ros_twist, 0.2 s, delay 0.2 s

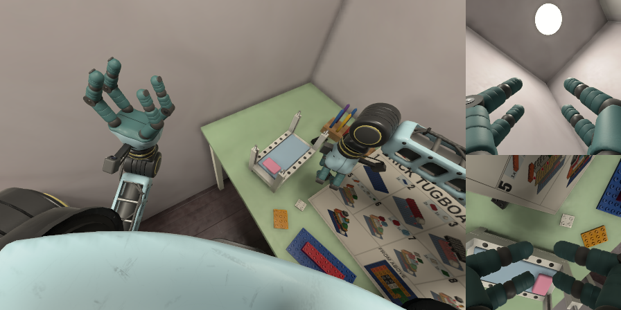R 407 -197 165, 0 0 -100, -97 24 0, 18, tips 19 -17 109, 19 18 109, -19 17 108, -19 -17 109. L 294 213 490, 14 -27 95, -2 -96 -27, 46, tips 19 31 131, 19 -31 131, -19 -31 131, -19 31 131. Base. Head 14 59. Camera 116 14 656, 50 13 -86, 24 -97 0

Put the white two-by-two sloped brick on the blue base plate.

right_twist: {linear: {x: -0.002, y: 0.000, z: 0.000}, angular: {x: 0.00, y: 0.00, z: 0.00}}
right_gripper: {position: 0.018}
right_thumb: {thumb_x: 0.000, thumb_y: 0.000, thumb_z: 0.000}
right_index: {index_x: 0.000, index_y: 0.000, index_z: 0.000}
right_middle: {middle_x: 0.000, middle_y: 0.000, middle_z: 0.000}
right_ring: {ring_x: 0.000, ring_y: 0.000, ring_z: 0.000}
left_twist: {linear: {x: -0.002, y: 0.000, z: 0.000}, angular: {x: 0.00, y: 0.00, z: 0.00}}
left_gripper: {position: 0.046}
left_thumb: {thumb_x: 0.000, thumb_y: 0.000, thumb_z: 0.000}
left_index: {index_x: 0.000, index_y: 0.000, index_z: 0.000}
left_middle: {middle_x: 0.000, middle_y: 0.000, middle_z: 0.000}
left_ring: {ring_x: 0.000, ring_y: 0.000, ring_z: 0.000}
cmd_vel: {linear: {x: 0.133, y: -0.084}, angular: {z: 0.32}}
head: {pan: 0.00, tilt: 0.00}
